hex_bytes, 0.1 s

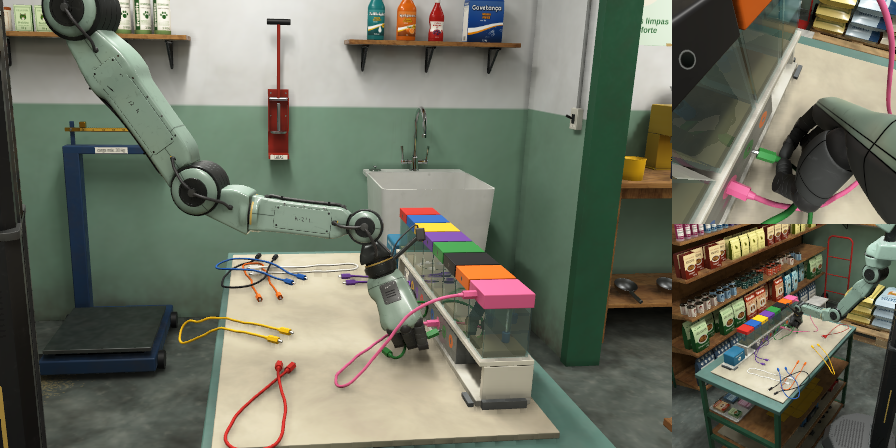R 182 556 1262, 37 85 39, 12 37 -92, 0, tips 22 46 130, 25 64 132, 8 54 76, -13 52 67. Base. Camera 595, 0 24 97, 100 -2 0

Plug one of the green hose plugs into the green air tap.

8177FF80C800800800FFF800800800800800800800800800800800800800800800
